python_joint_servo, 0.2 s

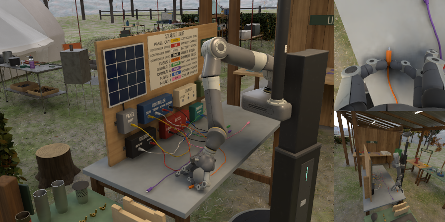R joints -72 63 21 115 52 -35 44, 85 544 7, 13 41 -90, 99 -6 12, 6, tips 0 -17 157, 30 104 173, 0 12 160, -30 113 166. Torso joints 898. Base. Camera -923 1364 851, 78 -53 -33, -57 -82 -4
arm.servo_j([-1.252, 1.097, 0.360, 2.004, 0.913, -0.614, 0.772])
arm.gripper.move(0.006)
arm.move_thumb(0.000, -0.017, 0.157)
arm.move_index(0.030, 0.104, 0.173)
arm.move_middle(0.000, 0.012, 0.160)
arm.move_ring(-0.030, 0.113, 0.166)
torso.move(0.898)
base.move(0.000, 0.000, 0.000)

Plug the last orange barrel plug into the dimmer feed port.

arm.servo_j([-1.244, 1.103, 0.364, 2.003, 0.900, -0.614, 0.777])
arm.gripper.move(0.000)
arm.move_thumb(0.000, -0.004, 0.150)
arm.move_index(0.030, 0.108, 0.170)
arm.move_middle(0.000, -0.009, 0.147)
arm.move_ring(-0.030, 0.105, 0.171)
